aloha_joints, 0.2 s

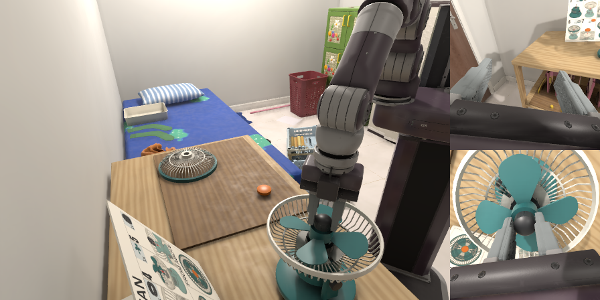R joints 8 42 20 68 -1 50 -10, 553 -257 186, 1 -1 -100, -6 100 -2, 31. L joints 64 46 63 115 -77 -97 119, 318 223 181, 97 -21 -7, -22 -93 -30, 94. Torso joints 768. Base. Camera 983 -205 564, -75 -46 -48, -50 87 -5
[1.117, 0.811, 1.099, 2.003, -1.349, -1.687, 2.081, 1.00, 0.133, 0.728, 0.342, 1.191, -0.016, 0.865, -0.180, 0.33, 0.768, 0.000, 0.000, 0.000]

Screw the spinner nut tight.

[1.115, 0.810, 1.099, 2.004, -1.348, -1.688, 2.082, 1.00, 0.131, 0.733, 0.345, 1.187, -0.017, 0.863, 0.329, 0.00, 0.768, 0.000, 0.000, 0.000]
